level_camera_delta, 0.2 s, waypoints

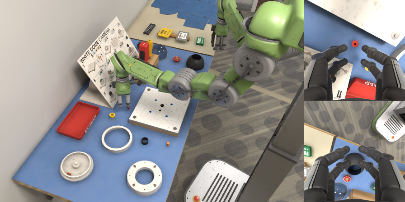R 385 912 1301, 0 100 -1, 8 -1 -100, 17, tips 18 -17 147, 18 17 146, -18 16 146, -18 -16 146. L -117 991 933, 0 100 0, 9 0 -100, 30, tips 18 23 147, 18 -23 147, -18 -23 147, -18 23 146. Base. Camera 1042, 1 72 69, 100 -2 0

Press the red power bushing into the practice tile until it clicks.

R501500501500499500501i500500500m500500500r500501500 L501519498500500500501t500500500i500500500m500500500r500500500 B500500500
